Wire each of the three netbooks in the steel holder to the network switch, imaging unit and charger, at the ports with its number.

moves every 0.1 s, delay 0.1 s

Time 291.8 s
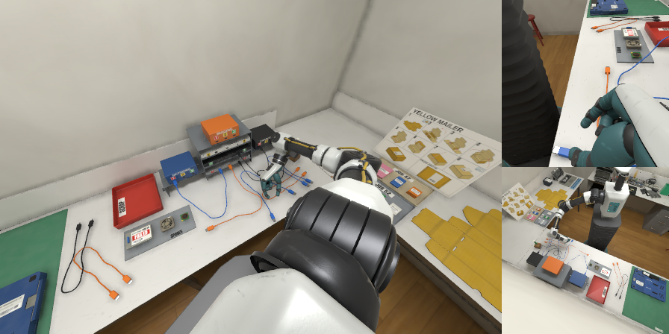C548 R524657348518578440404500471016t515525625i515568625m507543574r490540566l479539560e572587324 E450548

hold
R501506500
R500513501
R498524501
R497530501
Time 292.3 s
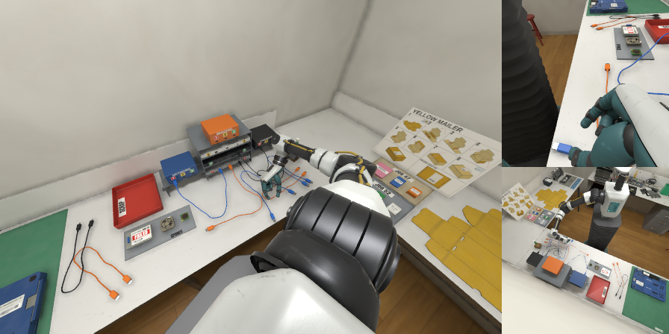C548 R524661349518578440404500471016t515525625i515568625m507543574r490540566l479539560e570591323 E450548

R496529499500499500500
R497523499
R498515499
R499510498
R500504498
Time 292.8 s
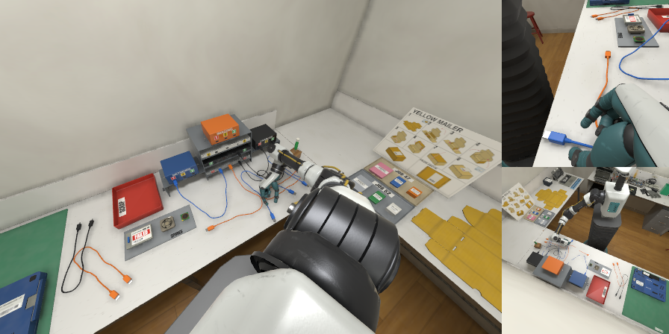C548 R523673349518577439405499470016t515525625i515568625m507543574r490540566l479539560e560604320 E450548

hold
hold
R500503491500499500500
R501508483
R502512477500498500500
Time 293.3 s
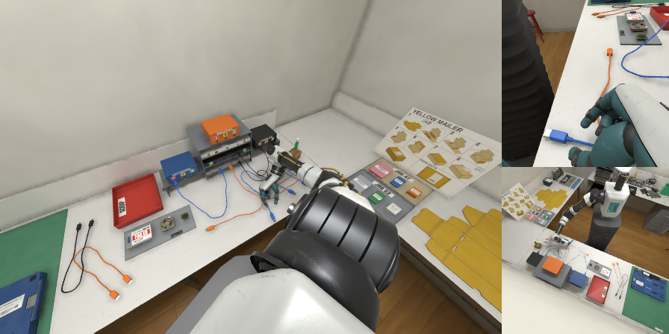C548 R524676347519577440405499469016t515525625i515568625m507543574r490540566l479539560e560605319 E450548

R502511479
R501511483500499500500
R500510488
R500509492
R500506496
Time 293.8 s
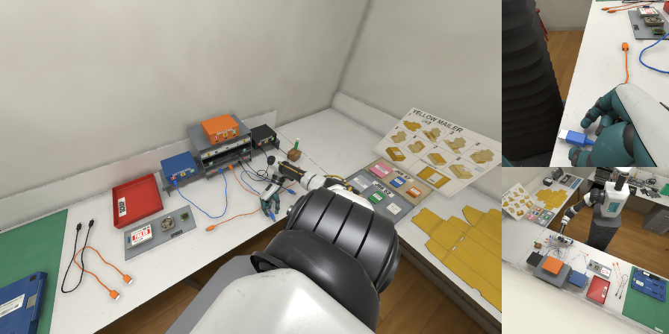C548 R525682339520577440405499468016t515525625i515568625m507543574r490540566l479539560e563607315 E450548

R499502498
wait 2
Rt499501500
Rt499506500i500495500
hold
Rt499506500i500495500
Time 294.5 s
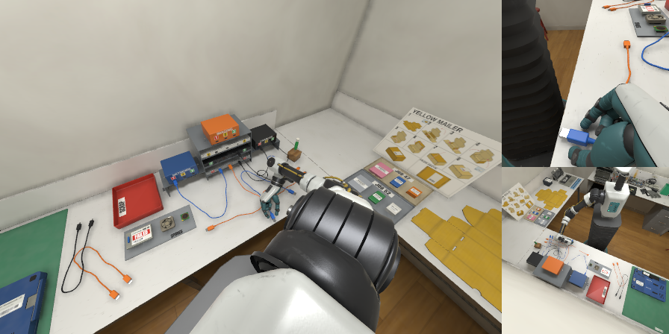C548 R525683338520577440405500468012t516527625i515566626m507543574r490540566l479539560e562608314 E450548

Rt498505500i500495500
Rt499505500i501495500
Rt499506500i501494500
Rt499507499i501494500
Rt499507498i501494498
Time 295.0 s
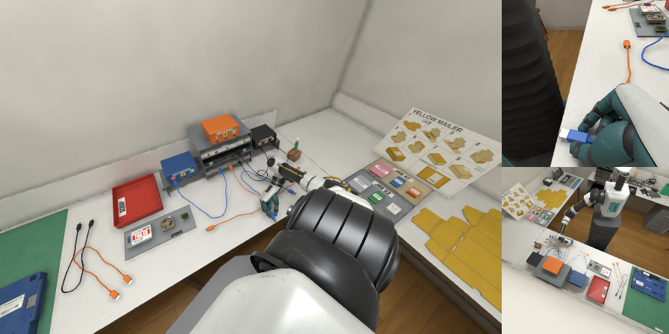C548 R525683338520577440405500468004t517532626i516560626m507543574r490540566l479539560e562608314 E450548

Rt499514496i501488496m500500498r500501498l500500498
Rt500519494i503483494m500500497r500500497
Rt500517495i503484495m500500497r500500497l501500497
R499496499t500518494i503483494m500500497r500500497
R499494499t500517494i501484494m500500497r500500497l501500498
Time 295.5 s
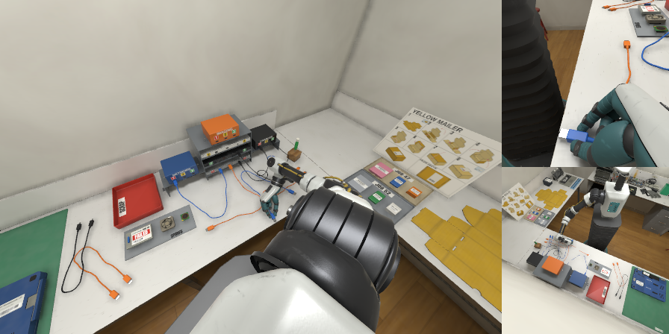C548 R525683338520577440405499468002t516534625i517559626m507543571r490540562l479539556e563608314 E450548

R499494500t500515495i501486495m500500497r500500497l500500498
Rt500510497i501490497m500500497r500500497l500500498
Rm500500497l500500498
Ri501491497m500500497r500501498l500501498
Ri501490497m500501498
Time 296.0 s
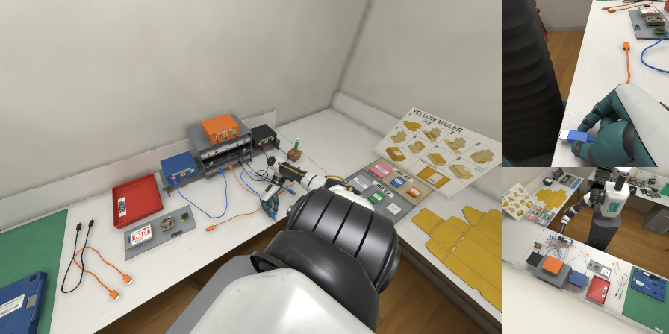C548 R524682338520578440405499468002t515534625i516559626m507544566r490540559l479540554e563607314 E450548

Rr499502499l500501499
hold
hold
hold
R497495499501503498500t501513496i502487495
R493491498501506496500i502486495m500500499r500501499l500501499
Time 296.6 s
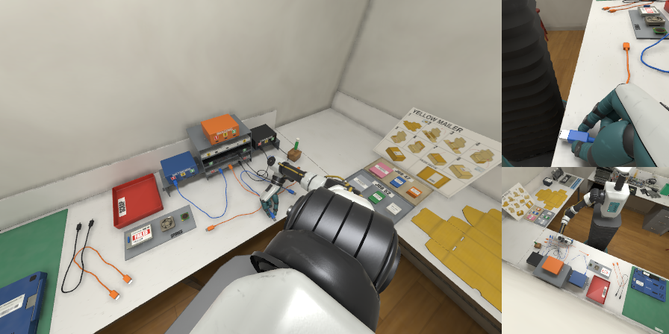C548 R524682338520577440405500468003t515534625i515559626m507544565r490542558l478541552e563607314 E450548

R488486496501510494500t501514496m500500498
R484483494500514493500r500501499
R482481494500516493500
R480481495500517492500r500500499
R479482496501517492500
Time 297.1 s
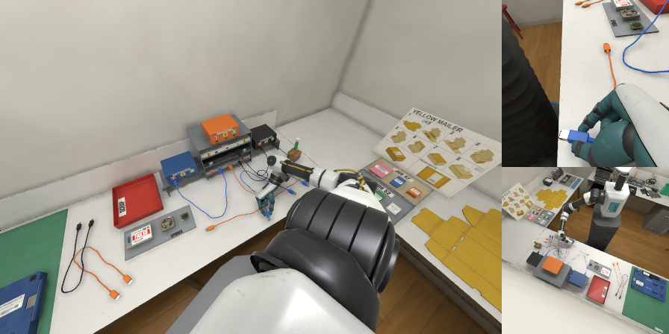C548 R517675337515576437401511489003t515534625i516559626m507545563r490543557l478542551e572600314 E450548

R478483497501517492500
R478484499501517493500
R477484500501517493500
R477485501500517494500
R476486502500518494500
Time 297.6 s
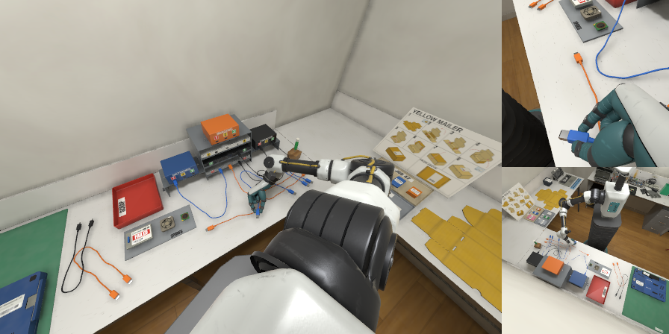C548 R506667336507576435405524518003t515534625i516559626m507545563r490543556l478542551e579588317 E450548

R477487503500518494500
R476486504501518495500
R477487505500518496500
R477487506500518496500
R477487508500518497500
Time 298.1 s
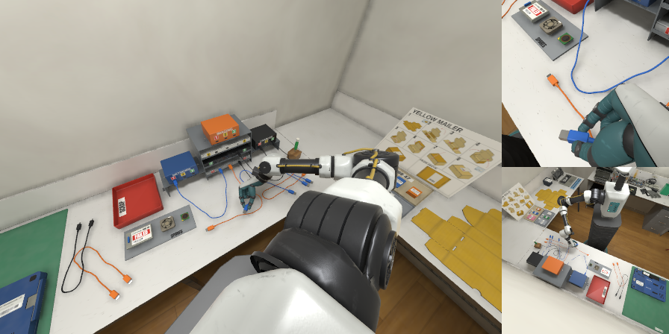C548 R494661338493576435418532547003t515534625i516559626m507545563r490543556l478542551e580583320 E450548

R477486509501518497500
R478486510501519498500
R479487511502519499500
R480487513502518500500
R481487514503518500500
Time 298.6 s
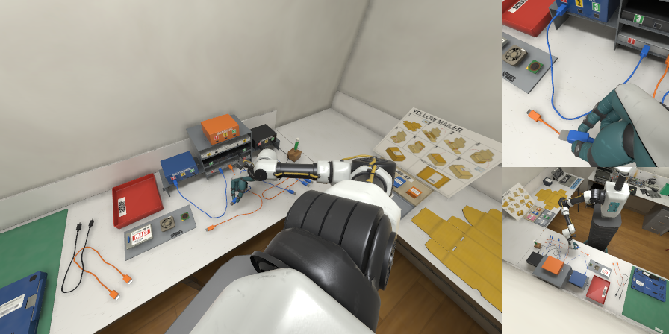C548 R483654344475577442438533571003t515534625i516559626m507545563r490543556l478542551e579587317 E450548

R482487515503518501500
R484488515503518501500t501515495i502486495m500501499
R486488515504518501500t501514496i502487496
R487489515504519501500
R488490515504519501500
